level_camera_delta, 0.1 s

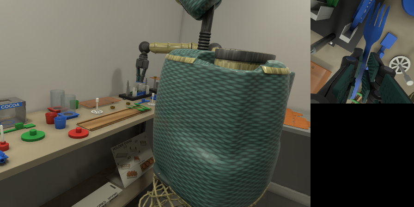R -88 246 1505, -7 99 -10, 95 3 -32, 11. Base. Camera 404, 3 26 96, 99 -10 0

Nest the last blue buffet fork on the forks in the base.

R500512559498524498496 B500500500
